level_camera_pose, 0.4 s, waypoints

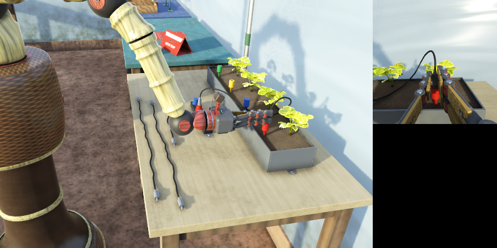R 264 520 965, 97 2 23, 23 0 -97, 12. Base. Camera 670, 1 50 87, 100 -2 0
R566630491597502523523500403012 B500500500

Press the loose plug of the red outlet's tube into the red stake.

R564638492597509523523501403000
